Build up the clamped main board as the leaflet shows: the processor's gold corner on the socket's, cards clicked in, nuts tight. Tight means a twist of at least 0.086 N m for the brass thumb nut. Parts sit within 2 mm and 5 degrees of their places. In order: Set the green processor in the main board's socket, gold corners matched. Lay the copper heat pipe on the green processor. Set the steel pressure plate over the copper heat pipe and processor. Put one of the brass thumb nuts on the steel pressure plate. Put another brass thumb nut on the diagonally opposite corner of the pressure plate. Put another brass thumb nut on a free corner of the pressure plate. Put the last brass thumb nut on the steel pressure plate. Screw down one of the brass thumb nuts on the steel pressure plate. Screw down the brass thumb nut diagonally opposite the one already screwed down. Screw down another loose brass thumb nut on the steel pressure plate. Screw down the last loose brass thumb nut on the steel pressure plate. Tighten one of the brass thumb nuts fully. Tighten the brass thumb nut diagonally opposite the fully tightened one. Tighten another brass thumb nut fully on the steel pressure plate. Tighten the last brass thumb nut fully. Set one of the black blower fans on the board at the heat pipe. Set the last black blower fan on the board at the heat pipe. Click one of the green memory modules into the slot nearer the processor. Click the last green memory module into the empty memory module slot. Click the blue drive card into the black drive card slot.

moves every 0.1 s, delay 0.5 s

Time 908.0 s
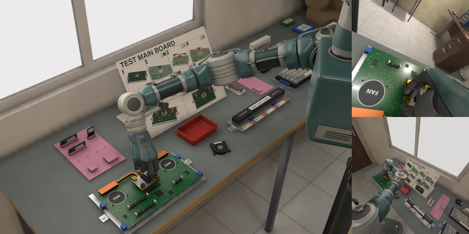C538 R474734483496599510540511409016t515531625i524562625m506562625r490540566l478540559e536673535

R498502499500553501500t503520493m499494497r500500497l501500497e524522518
R497503500500553501500r500500497e527537502
R496503501500554500500t506518493m499492496l500500498e523537493
R497503502501555500500t507519493m499491496r500500497l500500498e515527489
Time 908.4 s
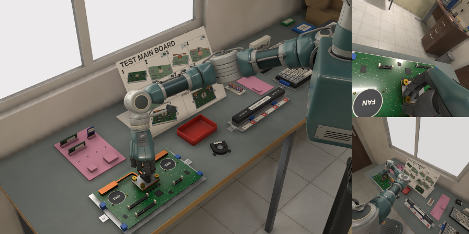C538 R474734483498599511508511401009t514533625i524557625m507557625r490540566l478540559e540675542

R497501502501554501500l500500498
R499500500500538501500i499493497m499495498r500501497l500501498
R500500498500517501500t508518494i499491497m500499500r500501497l500501498
hold
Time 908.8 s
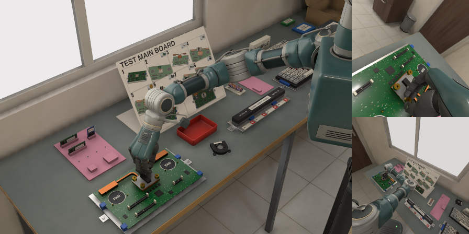C538 R474734483504600508439509421006t512536624i523556624m507559624r490540563l479540556e550684550

R499500498t509517494i498491497r500501498l500501498
Rt508515495i498493497
R499500498501498500500t504506498i499497499r500501500l501500500
R499500498501494500500t500499500i500501500m500501500r500499501l500499501
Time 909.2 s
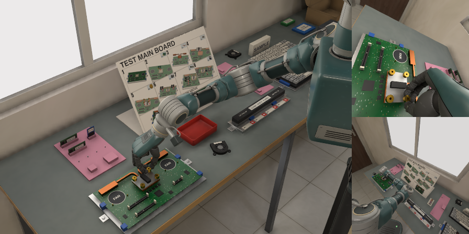C538 R474734483508600503403508478003t511537623i523558625m506553622r490540560l479540554e555693545

R500496498500481500500t500499500i500501500
R501491497500466500500t500499500i500503500m500502500
R500489492500455500500t501499500i500503500m500503500
R498489486500451500500t501498500m500503500
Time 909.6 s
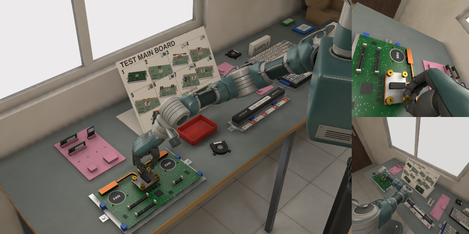C538 R474734483507600503402508481003t511537623i524558624m506553622r490541557l478542551e555693545

R496493477500449500500t502497500m500504501r500500502l501500502
R495497470500448500500t503498501i500501501m500505502l500500503
R495499466500448500500t503498501r500501505l500499503
R494499466500448500500i499501501m500503502r500500504l500500502
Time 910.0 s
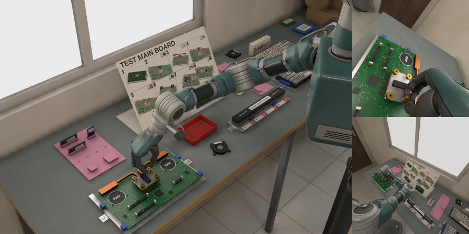C538 R474732483507600506414509449007t510535624i524560624m506555622r490540558l478541552e554690548

R498502476500448500500m500502501r500499503l500500502e470474445
R502506489500449500500t501500500r500500502l501500502e473466450
R502506499500459500500r500500502e480468456
R500504502500471500500r500500502l500500502e488478459
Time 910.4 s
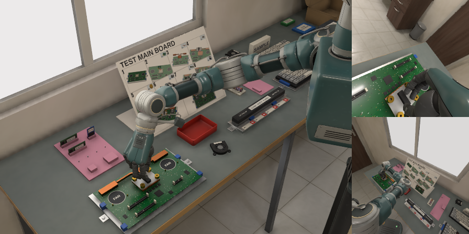C538 R472730473502599511471511405014t513532624i524562625m506560624r490540560l478540555e544682542

R500504501500477500500r500500502
R501505501500479500500l500500501
R502503500500484500500l501499501
R503501500500492501500
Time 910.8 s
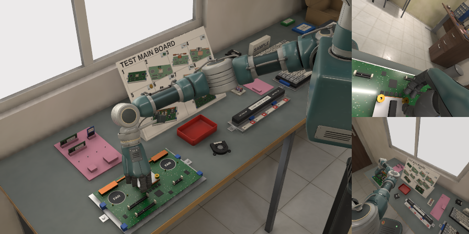C538 R470732466495599511541512410016t514531625i523562626m506562625r490540564l478540557e532672521

hold
R503500503
R503500502501500500500
hold
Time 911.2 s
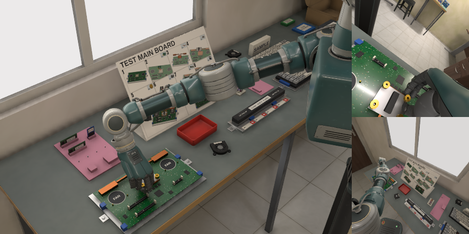C538 R469733466493599508568511428016t515531624i523562626m506563625r490540566l478540559e529664503

R503499499500500500500
hold
Rt500502500i500497500m500499500
R503499501500502500500t500505500i500494500m500496500e498503508
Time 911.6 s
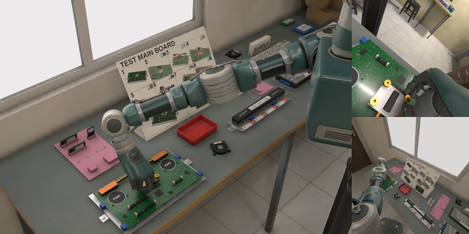C538 R470733466492599508571512431016t515531624i523562626m506563625r490540566l479539559e529662496

R503499500500504500500t500505500e499506521
R503499501500511500500t500505500i500498499m500495500e500511537
R504499501499519500500t500504499i500496499m500500499
R503499500499532500500t502511496i499493498m500497498r500501498l500500498
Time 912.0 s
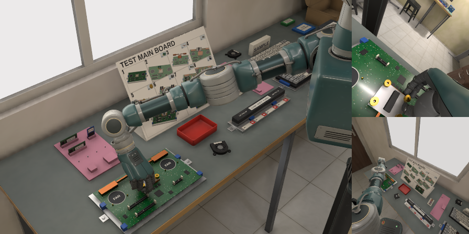C538 R470733466492599508571512431016t515531624i523562626m506563625r490540566l479539559e529662495

R502499499499544500500t503518493i498490497m500494497r500500497e511514559
R502499499499551500500t505520492i498490496m500492497l501500497
R502498498499552500500t505520493i498489496r500500497
R501499498500550500500t506519493i498490496m499491496r500500497l501501497e513502538
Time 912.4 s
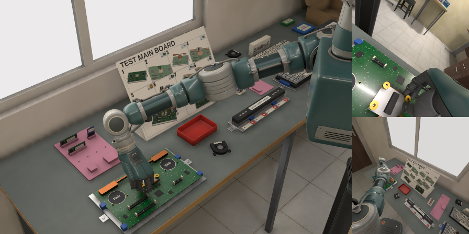C538 R470733466493599509563512424009t514534625i524559626m506558625r490540566l479539559e529665504

R501499498500547500500r500500497
R501499498499546500500t507519493r500500497l500500498e513511518
R500499499499546501500r500500497l500500498e515522509
R499499499500546501500
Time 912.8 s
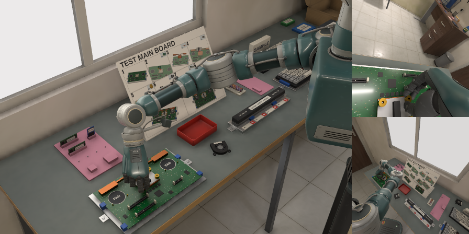C538 R470734466498599511506511401005t513537624i524556625m506559625r490540564l479539557e533670528

R499499500501548500500t508518493m500490495r499501498l500501498
R498499500501549500500
R498499500500536501500t509513496i497492498m500492497r500501498
R499499500500516501500i497492497m500493497r500501499l500501499
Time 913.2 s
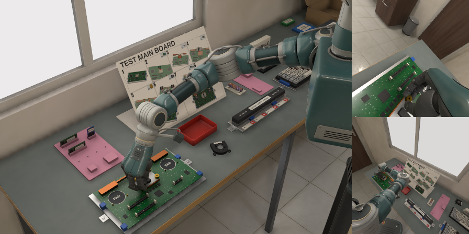C538 R471734466505600508443509418004t512538624i524555625m506559625r491540560l479540554e538672541

Rt510515494i497491496m500493497r500501499
Rt510517494i497490496r500501499
Rt509515495i497491497m500494498
R500499499501498500500t504506498i499497499m500498499
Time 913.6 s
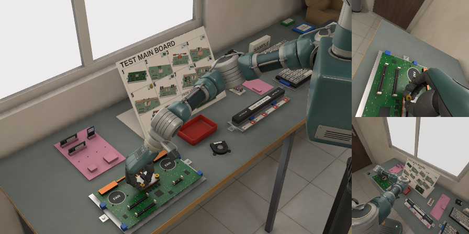C538 R471734466507600504405508471004t511538623i525556625m506558624r490541558l479541552e541679540

R500499499501494500500t499500500i500501500m500501500r500499500
R500497499500482500500t500499500
R501495499500467500500t500499500i500502500m500502500
R501495499500458500500t500498500i500502500m500502500e494482510
R501497499500456500500t499496500i500504500m500504500e491480504
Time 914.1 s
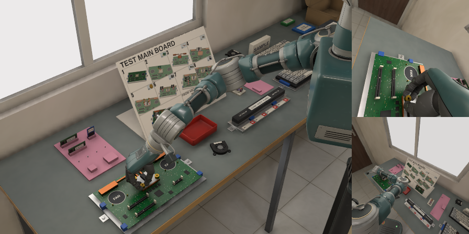C538 R470734466507600503403507477005t512537624i525556626m506557624r490542556l478542551e542681538

R502499498500456500500t500497500e488477498
R502499498500456500500t500497500m500501500e487481490
R501499498500455500500m500498500
R502500498499452500500
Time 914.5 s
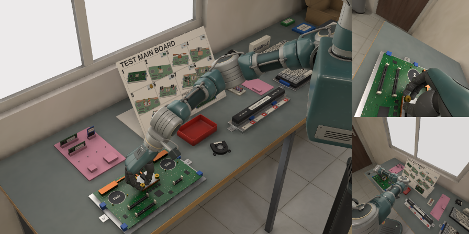C538 R470733466506600505412508454009t513534624i525558626m506559625r490541556l478542551e541678541

R503501498499450500500t501499500i499501500m500499500r500500504l500498504
R502501499500449500500t502500500m500501500r500499504l500499503
R502501499500454500500
R502500499500470500500r500500502l500500502
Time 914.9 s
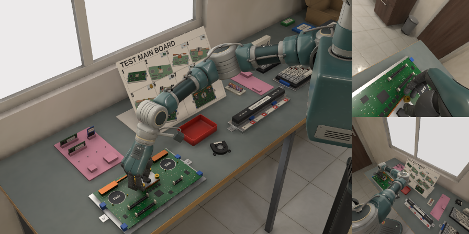C538 R470733466502599510456510411015t512532624i525562626m506563625r490541556l478542551e537670541

R502500500500485500500t501500500m500501500r500500502
R501499501501493501500
R501500500501494500500r500500502l500500502
R501500500501495500500r500500502
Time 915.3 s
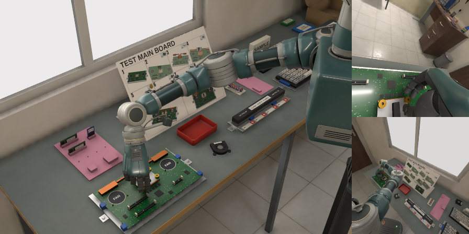C538 R471733466497599510524511403016t513531624i524563626m506561625r490541559l478540554e532669526

R501500499500494500500
R501500500500494501500r500500502l500500502
R502500500500494500500r500500502l501499502
R502500500500494500500l501499502
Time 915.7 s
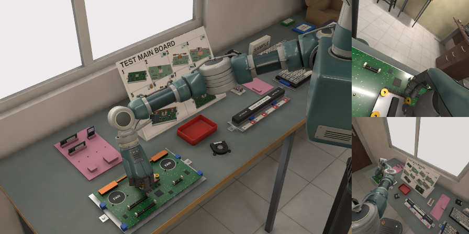C538 R471733466494599509552510415017t514531624i524563626m506562625r490540562l478540556e530667516

R501500500500494500500
R502499500501494500500
R502499500501495500500
R502500499500495500500
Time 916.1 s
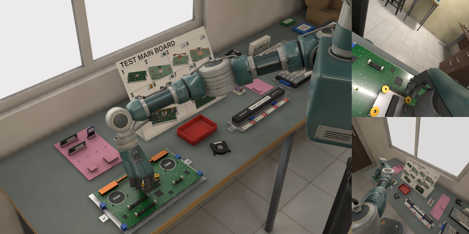C538 R470733466493599508559511420017t514531624i524563626m506562625r490540564l478540558e529666511

R503501499500494500500
R508504498500493499500e499495484
R509504500500493499500e499494483
R503499502500495500500t501502500e501492482
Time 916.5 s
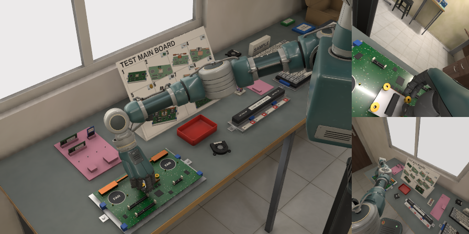C538 R470733466493599508565511425017t514531624i524563626m506562625r491540566l479539559e529665506

R501498501500498501500m500501501e500498487
R500498501e500501494
Re500500498
hold
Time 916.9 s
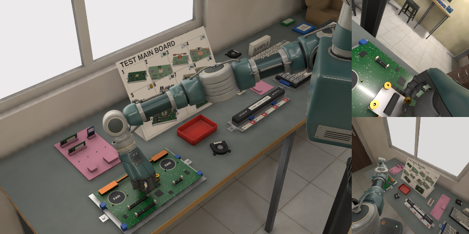C538 R471734466493599508572510431018t514529624i524563626m506562625r491540566l479539559e529663500

hold
hold
hold
Ri500498500m500499500
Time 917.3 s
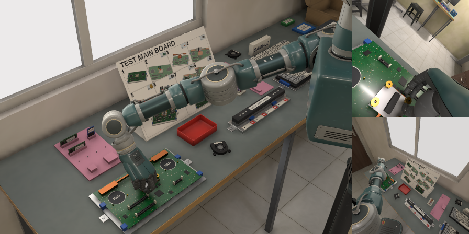C538 R470733466492599508575511434017t515531624i524563626m506563625r491540566l479539559e529661495

R502499500500503500500i500493500m500495500e499500507
R501499500500507500500
R501499500500515500500m500495500
R501498500500523501500t500505499i499497499m500499499e496497553
R500498501500535501500t501511497i499495498m500497498r500500498l500500498e504505563
R499497501500546501500t502518494i498492496m500493496r500500497e511514564
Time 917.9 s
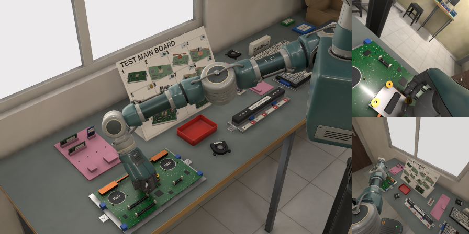C538 R470733466492599508575511434017t515531624i524563626m506563625r491540566l479539559e529661495

R498497500500551501500t502519493i498491496m500490495l501500497
R498497500499552502500m499488495r500500497
R497497500499548502500t504516494m498486493r500500497l501501498
R496497501499542501500t505516495i499494498m498484493l500500498
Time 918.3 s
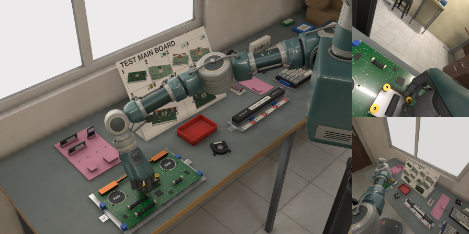C538 R470734466493599509560512421010t515531624i524556626m506558625r491540566l479539559e527659510

R495497500500539501500m499484492r499500497l500500498
R496498501500537501500i498493497m499487494l500500498
R497498501500536501500t504517494r500501497l500501498e501492506
R497497502500536501500e505513505
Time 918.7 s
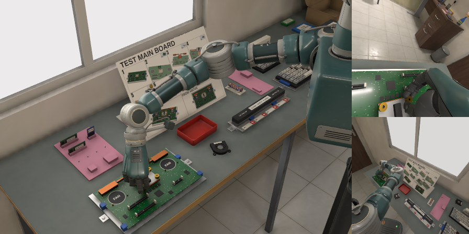C538 R470734467499599511496511401007t513535623i523553624m508561626r491540562l479539556e532662534

R496498503501541501500e509533501
R495499504501547500500r499501499l500501498e508535494
R496499504501538501500
R496500504501519501500
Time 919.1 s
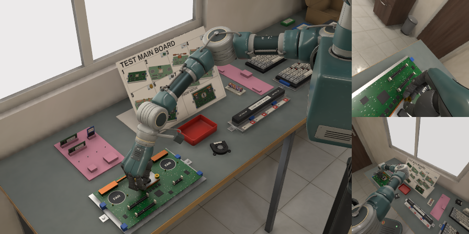C538 R470734467503600509443509418005t513535624i524553624m506558625r490540559l479540554e533655541

Rt502513495m501494497r500502499
R499504504502501500500i499495499
hold
Ri499495498l500501500
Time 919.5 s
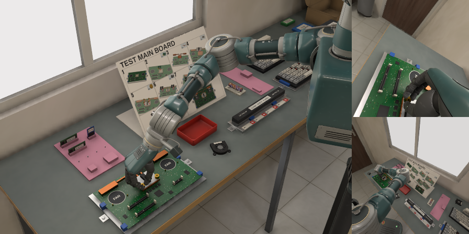C538 R470733466507600504408508462004t513536623i523553624m505557625r490541557l479541552e535665542

R500504503502498499500t501511496i499498499m500497499r500500501l500500501
R500504503502495499500t500502499i500505500m500503500r500497503
R500502503502483500500t499494501i501511501m500508501r500496506l501498505
R501500502502469500500t499491502i501512502m500510502r500499505l501498507
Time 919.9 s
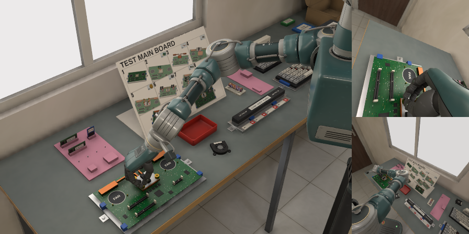C538 R469732466506600502403506477000t515540623i523551623m506554623r490543556l478541551e536667541

R501499501502460500500t499489502i501511502m500507502r500500504e497483506
R502499499501459500500i500504501r500500502l500499504
R501499498500460500500t500498500r500500502l500500502
R501500498500461500500t500501500i500499500r500500502
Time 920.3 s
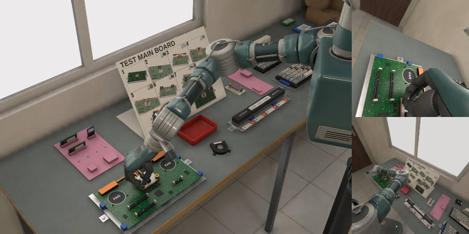C538 R469732466506600503404507474000t516540623i523551623m506553623r490542557l478541551e536666541

R501500499501461500500r500500502
R502500499501459500500r500500502
R502500498500455500500
R502500499500452500500
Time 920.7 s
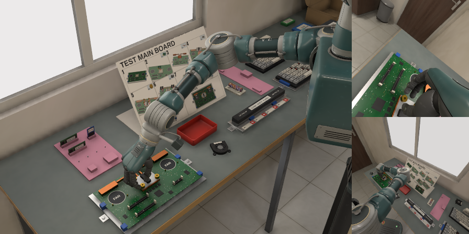C538 R469732468504600508428508431018t515530624i524564625m506563625r490540563l479539558e535661544

R502502499501450500500
R502501499501456500500
R502501499500472500500
R502500500500486501500
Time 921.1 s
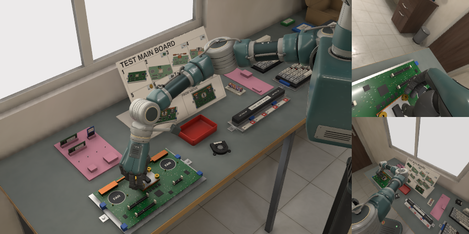C538 R469732467500599511476510403017t515531624i524563625m506563625r490540565l478539560e534665538

R502500501501492501500
R501499501501493500500
R501500500501492500500
R501500499500492500500
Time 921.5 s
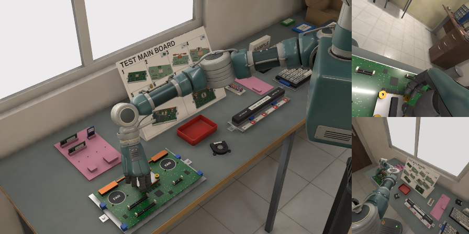C538 R469732467495599510541511410017t515531624i524563625m506563625r490540566l479539560e530666520

R501500500500492500500
R502500500500493500500
R502500500501493501500
R502500500501492501500
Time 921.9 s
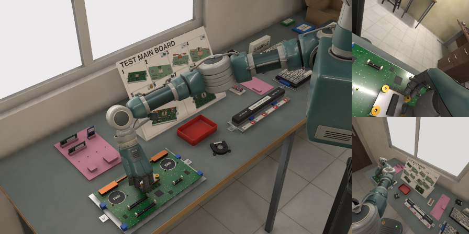C538 R470732467493599509556511418017t515531624i524563625m506563625r490540566l479539560e529665514

R500497499500492501500
R500496499500492501500
R504498500500494500500
R505500501e502501490
